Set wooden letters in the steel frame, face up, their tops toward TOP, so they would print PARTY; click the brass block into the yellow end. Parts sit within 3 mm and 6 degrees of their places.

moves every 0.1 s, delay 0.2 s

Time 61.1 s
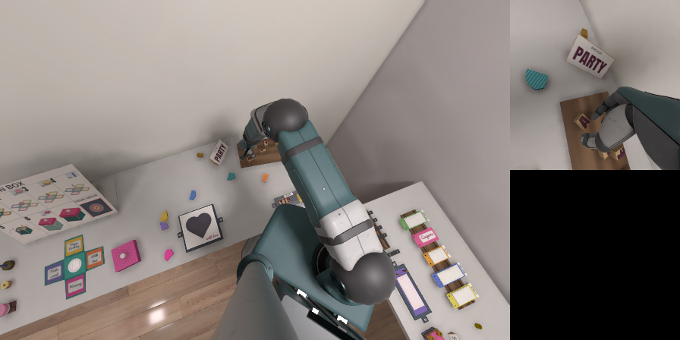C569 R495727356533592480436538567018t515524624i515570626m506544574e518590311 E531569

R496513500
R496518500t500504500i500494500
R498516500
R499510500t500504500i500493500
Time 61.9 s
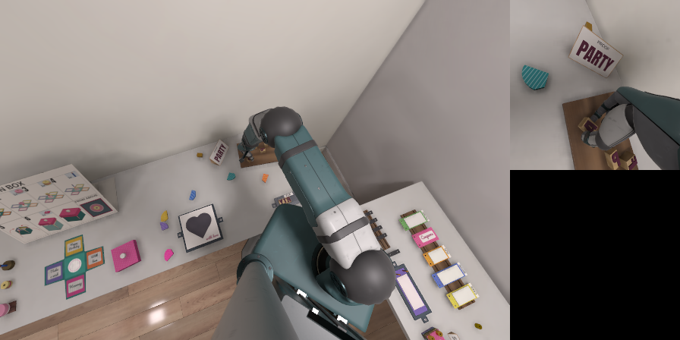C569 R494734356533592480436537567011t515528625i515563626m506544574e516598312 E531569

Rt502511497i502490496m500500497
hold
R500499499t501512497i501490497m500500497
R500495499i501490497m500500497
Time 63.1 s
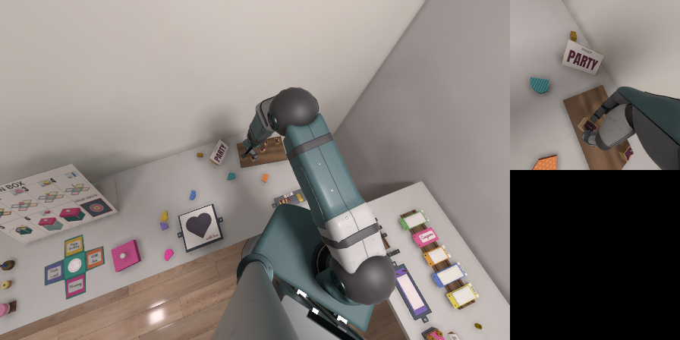C569 R503718348522592467456539580009t515529624i515562625m506544565e523578310 E531569

R547500461492541504500
R548501460492542503500
R548501460493543503500
R548501459493544503500
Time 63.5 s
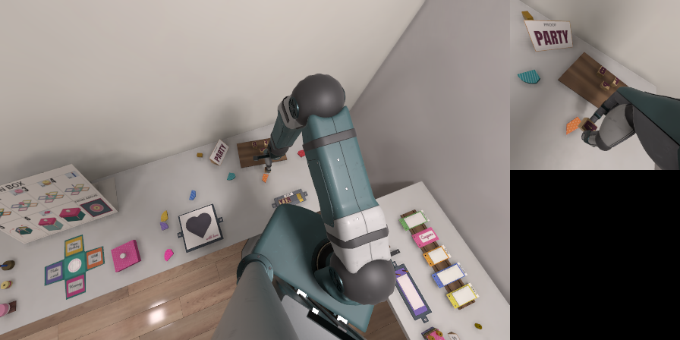C569 R521718331492588453504548588010t515529624i515562625m506545563e533572311 E531569

R548501458494545502500
R547504458494546502500
R544509460494544502500
R535518467495536501500
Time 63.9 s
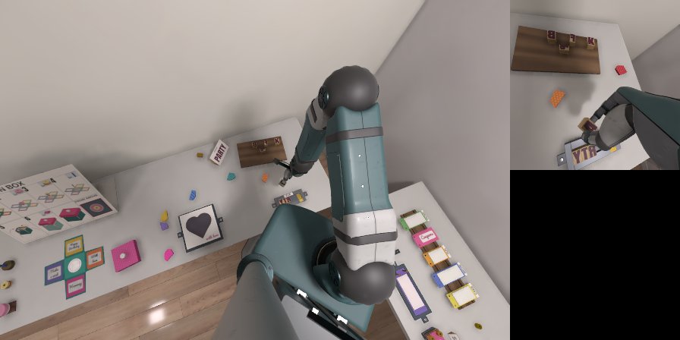C569 R539718314459583462554556563010t515529624i515562625m506545562e548571313 E531569

R525524477497526501500
R513521488498514500500
R505514496499505500500
hold
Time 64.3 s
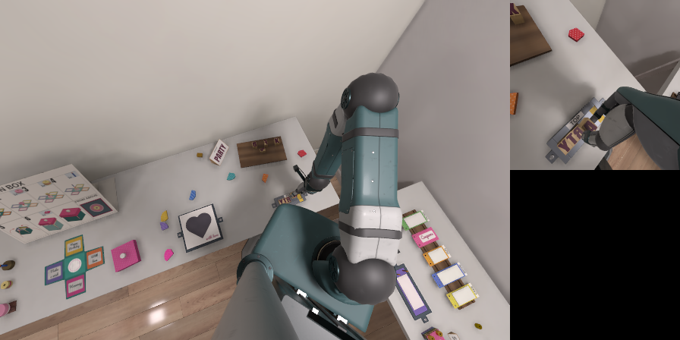C569 R550726304445581477573559535010t515529624i515562625m506545562e560580316 E531569

hold
R500500500
hold
R500501500
R501502500
R501504500
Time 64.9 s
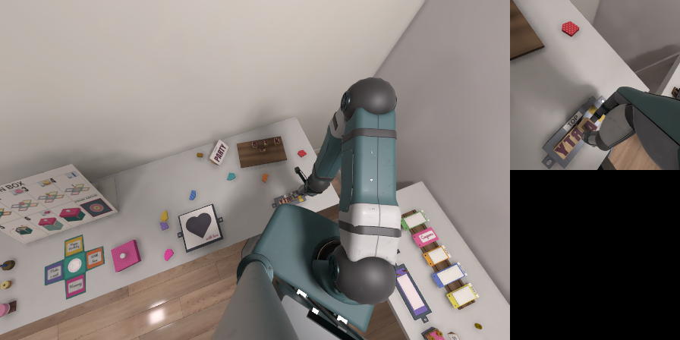C569 R550728304445581477573559534010t515529624i515562625m506545562e560582317 E531569

R501509500
R501513500500501500500
R501511500
R501507500500500500500
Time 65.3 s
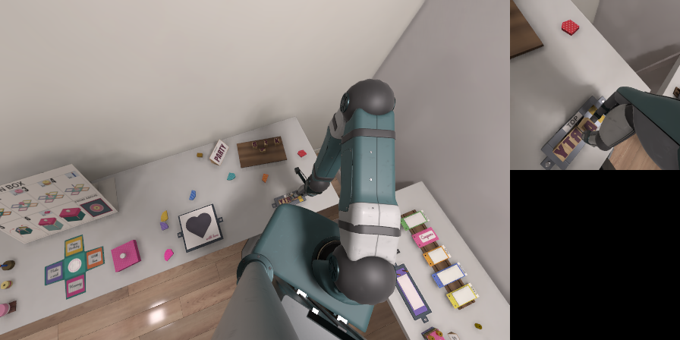C569 R550731304445581477573559534010t515529624i515562625m506545562e561585318 E531569

hold
R500502499499500500500
R500503501494500501500
R500504503489500501500t501508498i501492498
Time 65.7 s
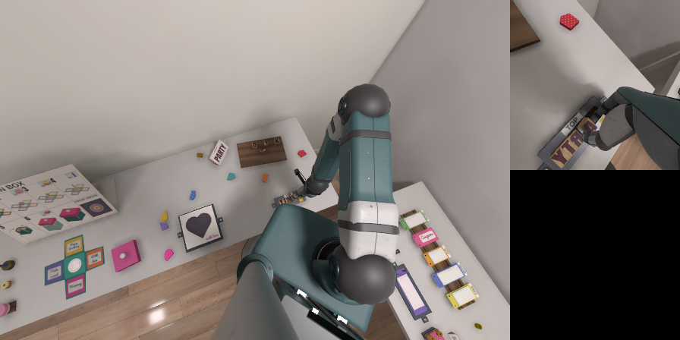C569 R551733304445580477573559534010t515529624i515562625m506545562e561587319 E531569

R499503503491500501500t500503499i500497499
R498502501t500499500i500501500
R498500499499499500500t500497500i500503500
R498498499t500495500i500505500
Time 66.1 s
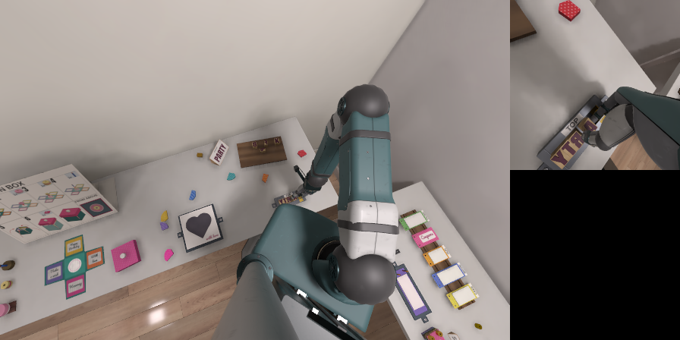C569 R550735304444577468573563527011t515528624i515562626m506545562e560588319 E531569

R498498499t500493500i500509500m500499505
R498498499t500497500i500507500m500499504
Ri500504500m500498508
Rm500499507
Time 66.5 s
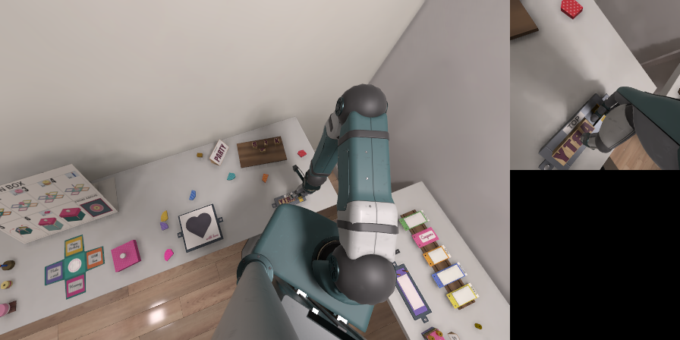C569 R549734304445577468572564527020t515522624i515569626m506544565e559587319 E531569

Rm500500506
Rm500500502
R500499500m500500502
R501494500
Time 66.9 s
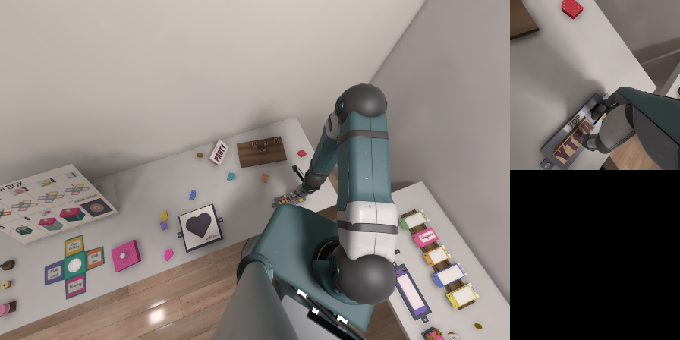C569 R549734304445577468572563527020t515523624i515571626m506543573e559587319 E531569

R501486501t500503500i500496500
R500473503501498500500i500495499
R497464506501495500500i500497500
R489468519504486500500t500502500i500497499
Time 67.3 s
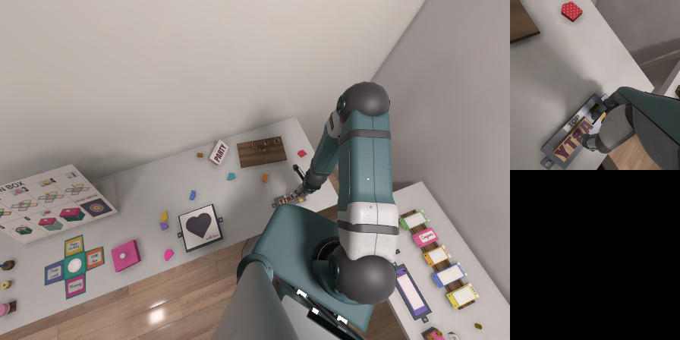C569 R549730304445577468572563527018t515524624i515570626m506543574e559581317 E531569

R480478535507477501500t500501500i499500500
R472489549509469501500t500502500i500497500
R467496557511464500500t500499500i500501500
R464499559512463500500t499500500
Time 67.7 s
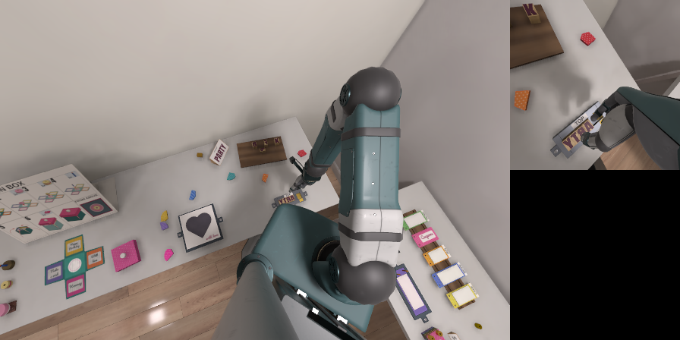C569 R544718314453579461563561549014t515526624i515567625m507543574e551571313 E531569

R464499559513463499500i500501500
R464499558513465498500
R463500558514466497500
R464503557514467497500
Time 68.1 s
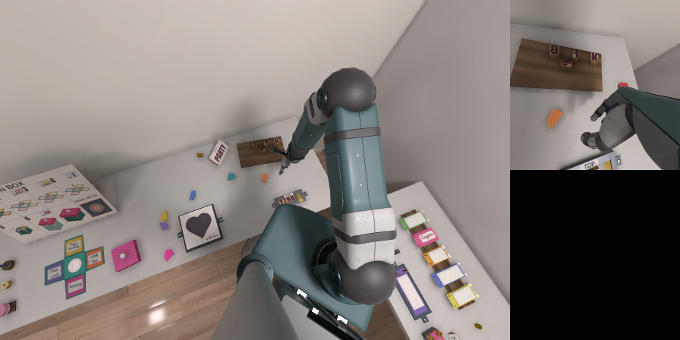C569 R530718339477587456527549583015t515526624i515568625m506543574e541574313 E531569

R466506553513470496500t501500500
R472514542511476497500
R480521530508484498500
R490520516505491499500
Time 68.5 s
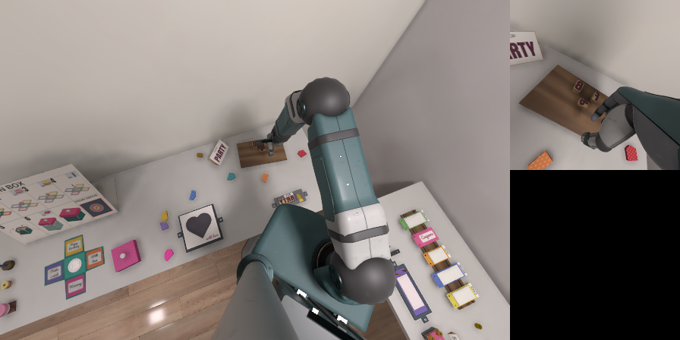C569 R516719362499594467488533594015t515526624i515567625m506543574e533583315 E531569

R497514506
R500507500
hold
hold
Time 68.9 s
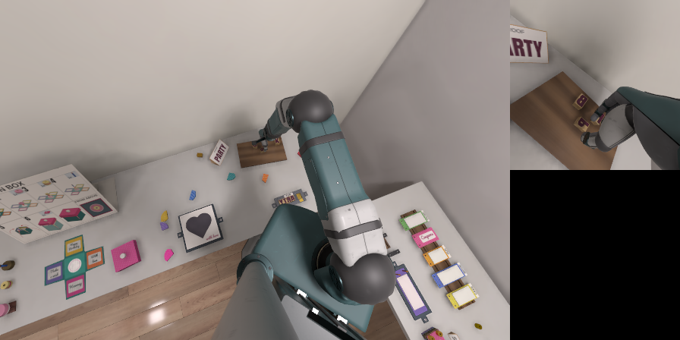C569 R512727368505596472478528593015t515526624i515567625m506543574e531590316 E531569

hold
R499503501
R498507502
R497514502
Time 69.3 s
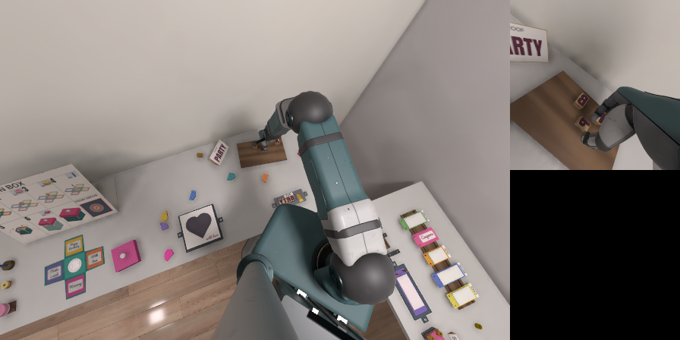C569 R512727368504596473478528593015t515526624i515567625m506543574e531591316 E531569

R497518501t500504500i500496500
R498516501
R499510500t500504500i500496500
Rt500504500i500496500
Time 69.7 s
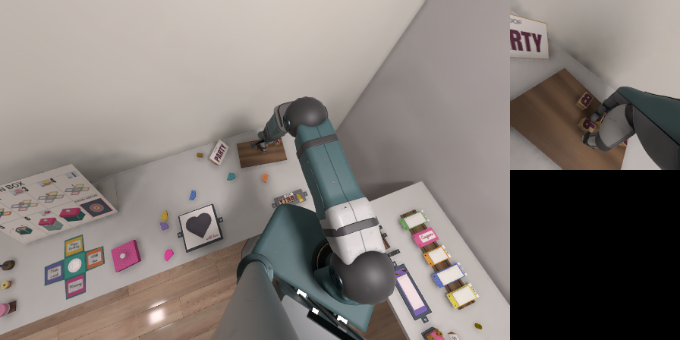C569 R511733369504596472478528593011t516528624i515565625m506543574e531597317 E531569

R500501500i500496500
Rt500501500i500499500
Rt500502499i501497499
Rt500507498i501493498m500500498
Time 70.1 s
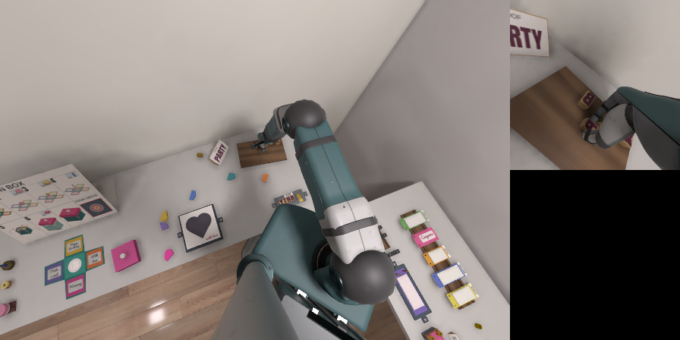C569 R511735369504596472478528593008t516530624i515563626m506543574e530598317 E531569

Rt500510497i501490497m500500497
R500499500i501491497m500500497
R500494500i501491497m500500497
R501488500t501509498m500500497
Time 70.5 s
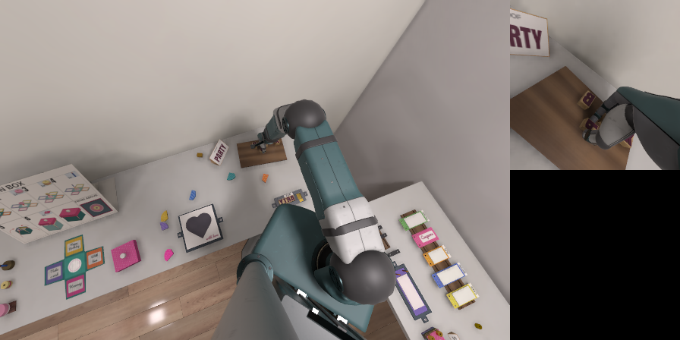C569 R511735369504596473478528593006t515532624i515561625m507543572e530598317 E531569

R501481499500502500500m500500497
R501478499498505501500m500500497
R503484498493514503500
R505494496487525504500m500500497
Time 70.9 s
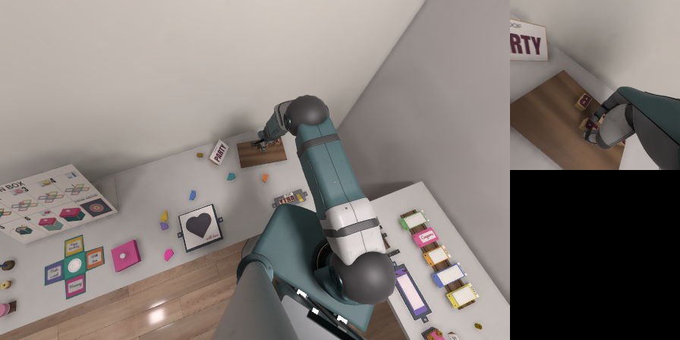C569 R511728368503596472480528594006t515532624i515561625m507543568e531592316 E531569

R507501493483536505500
R508502492481541504500m500500497
R508502492483539502500
R507503493486532500500
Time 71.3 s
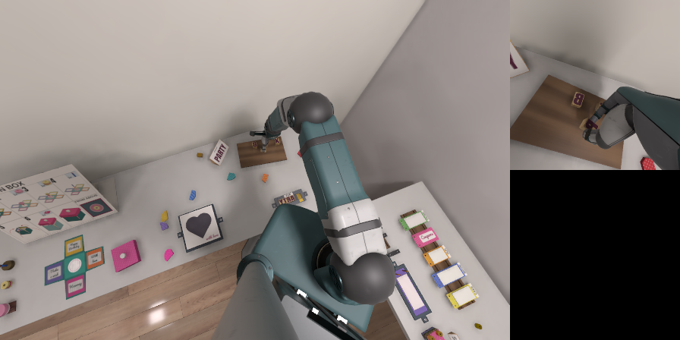C569 R513726365479587455521548585006t515532624i515561625m507544565e533592317 E531569

R504510495491520499500m500501499
R502517498496509499500t501507498i501493498
R500519500499503500500t500502499i500498499
R500516499t500499500i500501500m500499501
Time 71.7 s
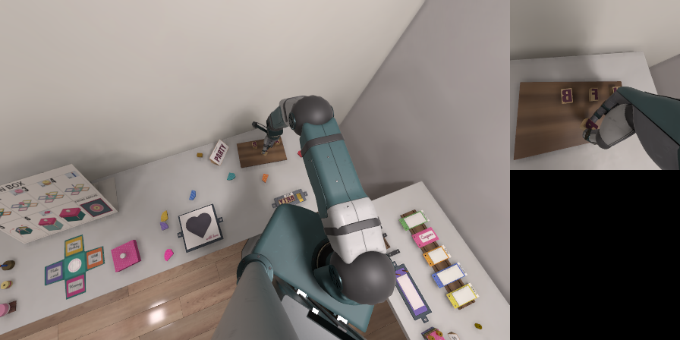C569 R514730363465581453546559567006t515532624i515561625m507544563e534598318 E531569

Rt500497500i500503500
R500500499t500495500i500504500
R499497498
Ri500503500m500500502
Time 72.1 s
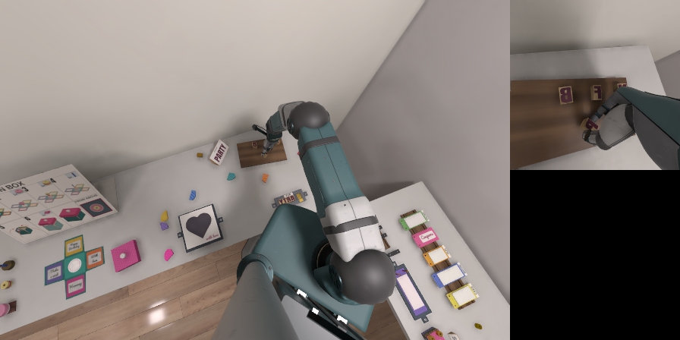C569 R514734363465581453546559566010t515529624i515564625m507543564e534601318 E531569

Rt500498500i500502500m500500506
R500499500i500502500
Rm499500506
Rm499500505
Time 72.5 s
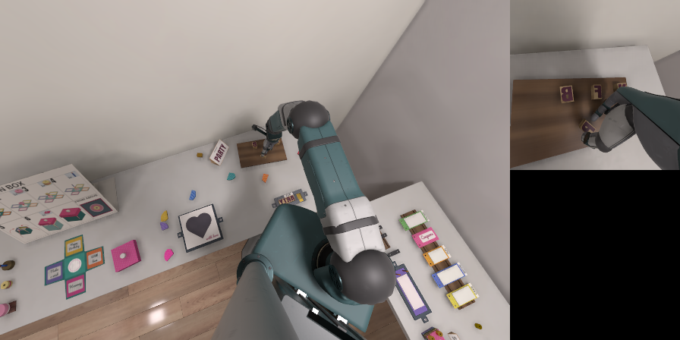C569 R514733362465581453546559566015t515526624i515568625m507543569e534600318 E531569

Rm500500502
R500495500m500500502
R500489500m500501501
R501483500501499500500
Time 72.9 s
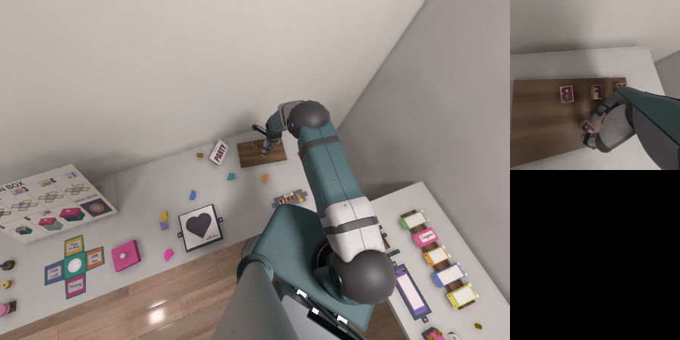C569 R514733362465581453546559566015t515526624i515569625m506543573e534600318 E531569

R501481500502496500500t500496500i499503500
R500486500506488501500m500500501
R498494499510478501500i500503500
R497498498515468500500
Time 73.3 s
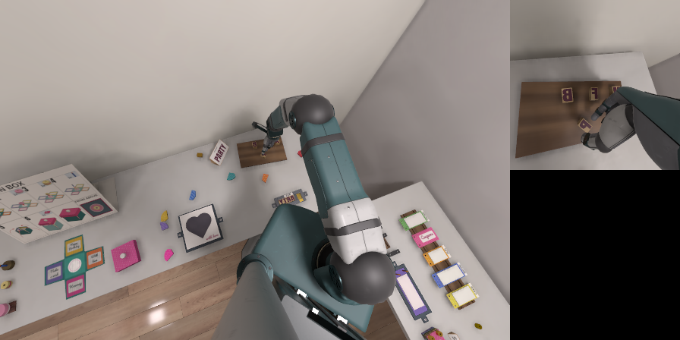C569 R514726363468583454540556572019t515523624i515571625m506544574e534593317 E531569

R497498497519461497500
R497498496522458495500
R497499494523458492500
R497499493524458490500
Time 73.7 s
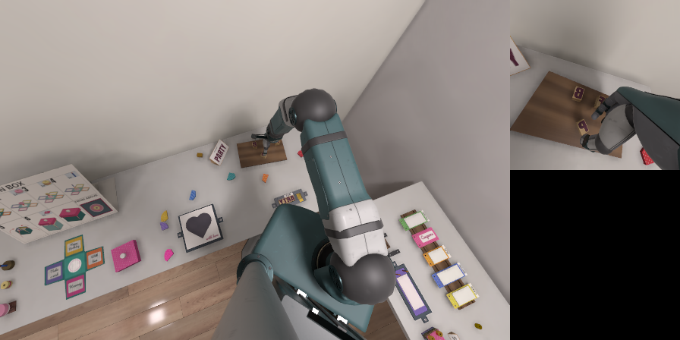C569 R514726362492594466497534594021t515522624i515572625m506543574e532587316 E531569

R497500493524460487500
R497501493525462485500
R498501493524465484500
R498502494520474487500
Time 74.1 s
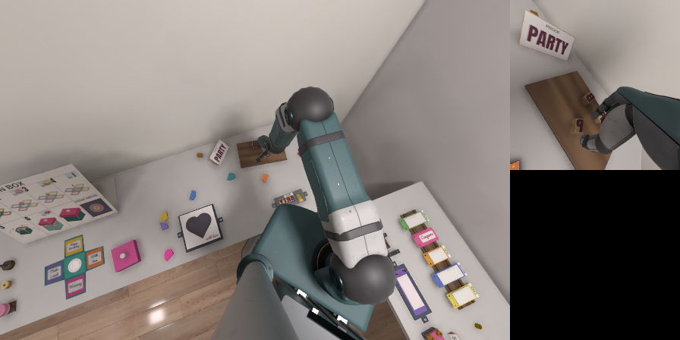C569 R514726361519598504446507584021t515522624i515572625m506543574e529586315 E531569

R499502496514483491500
R500503498507491495500
R500502500
hold
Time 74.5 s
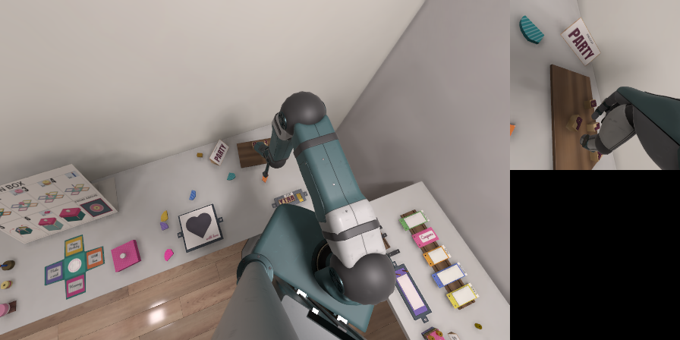C569 R514726360528591531425500566021t515522624i515572625m506543574e527590315 E531569

hold
R500500500500500500500
hold
R500500500501500500500
R498503499503497498500
R497507498505494496500
R496514498506492495500
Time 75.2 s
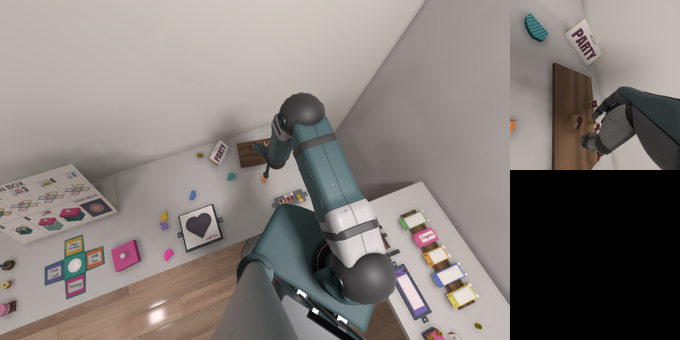C569 R514727360528590533425500566021t515522624i515572625m506543574e527591315 E531569

R496519498506492495500t501504500i500496500
R497517499
R499510500i500496500
R500504499t500503500i500496500
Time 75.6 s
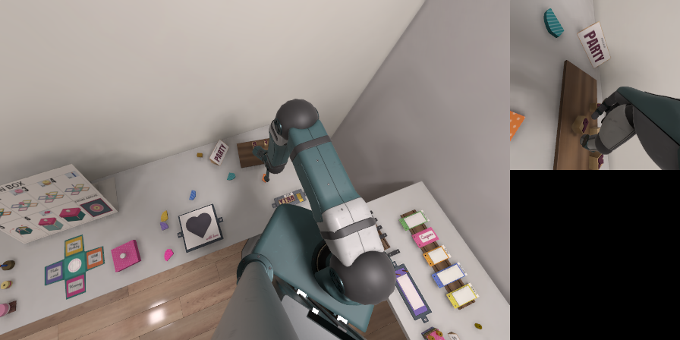C569 R512733360530585543418500557019t515523624i515571625m506543574e525599315 E531569

Ri500496500
Rt500502501i500496500
R500500500t500499500i500499499
Rt500504499i500495499m500500498
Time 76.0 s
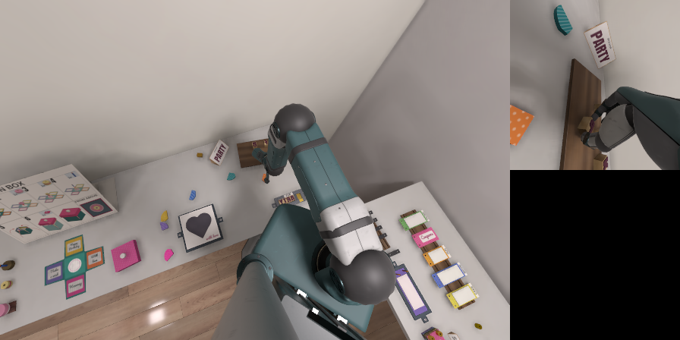C569 R512734360530585543418500557014t515526624i515567625m506543574e525600316 E531569

Rt501508498i501492498m500500497
R500499500t501510498i501491498m500500497
R500495500t501510498i501491498m500500497
R500488500m500500497
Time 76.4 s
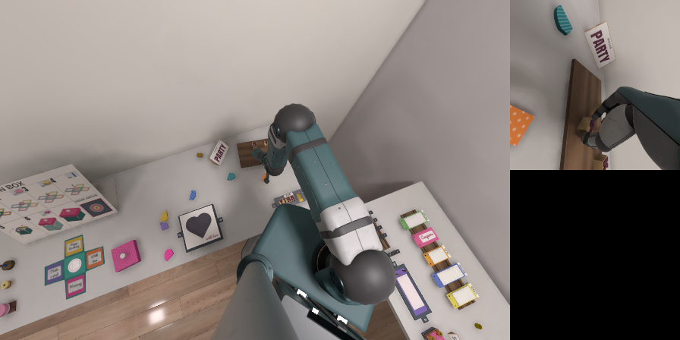C569 R512734360530585543418500557013t515526624i515565625m506543572e525600315 E531569

R501474499m500500497
R504464495m500500497
R512466485499503502500
R521475473498507504500m500500497
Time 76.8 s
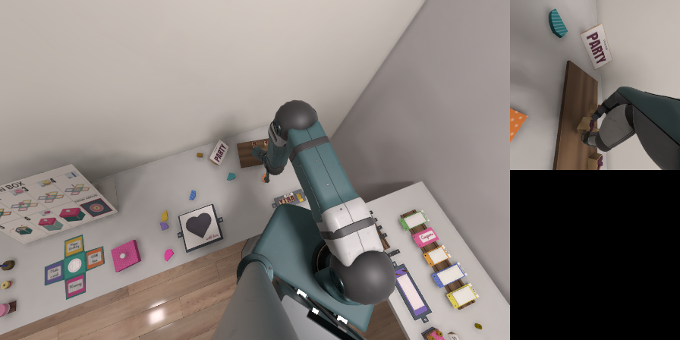C569 R512727359530585543418500557013t515527624i515565625m506544569e525590314 E531569

R531486461498510505500
R537495453498512506500m500500497
R540500450498513507500
R541501449497515507500
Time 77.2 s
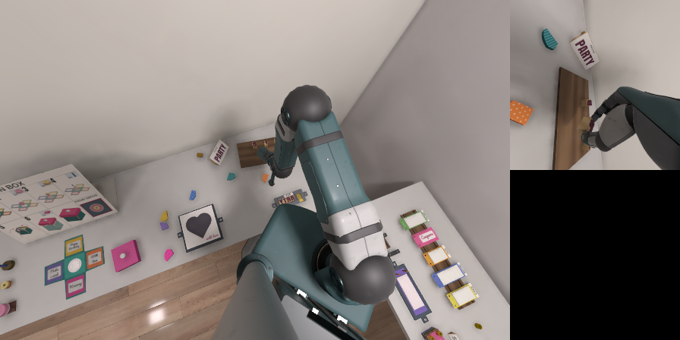C569 R522718346529588538424497565013t515527624i515565625m507544566e530583314 E531569

R541500449497516507500m500501498
R541501450498516506500
R540504451498517506500
R537509453499518506500
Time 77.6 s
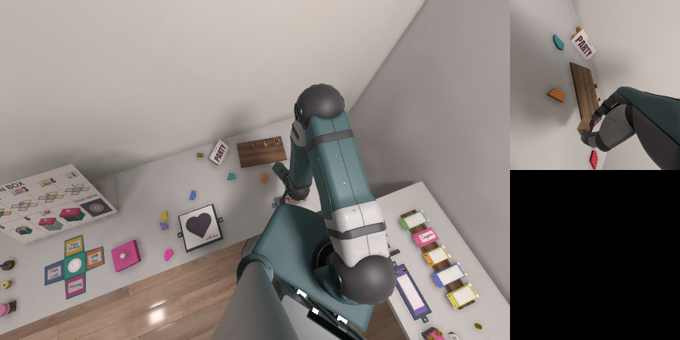C569 R538718325527592529441492580013t515527624i515565625m507544563e540588318 E531569

R530517463499515505500
R521523474499511503500
R512520487500506501500
R505513495500503500500
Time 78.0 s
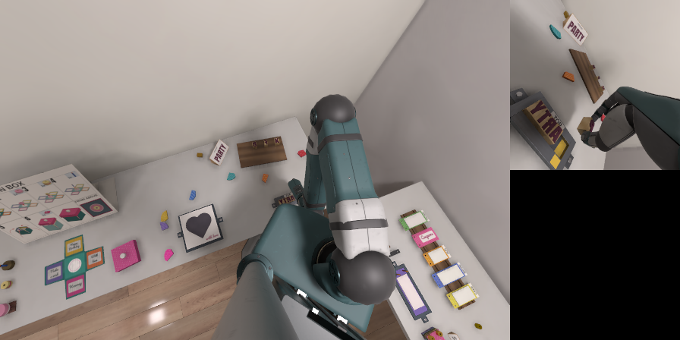C569 R551723307525595521461490592013t515527624i515565625m507545563e551604321 E531569

R501506500500501500500
hold
hold
hold
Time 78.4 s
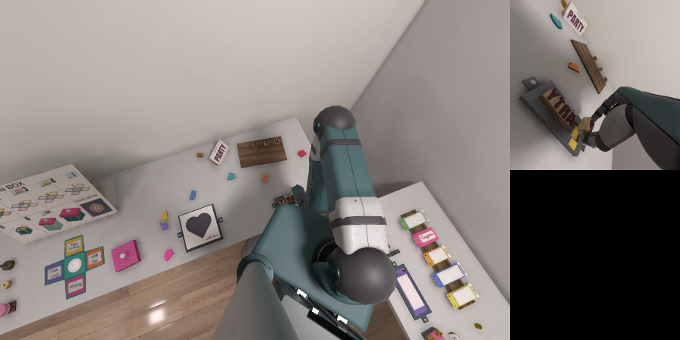C569 R553728305525595520465489593013t515527624i515565625m507545563e553608321 E531569

R500502500
R500504500
R500509500
R500512500
R500511500
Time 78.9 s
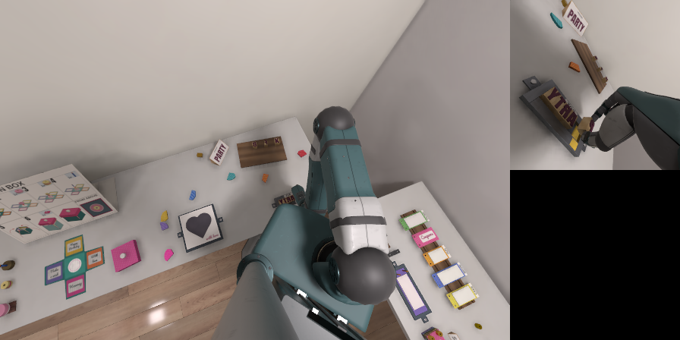C569 R553729305525595520465489593013t515527624i515565625m507545563e553610321 E531569

R500506500
R501503499
R501502498499499499500
R500503501494499499500
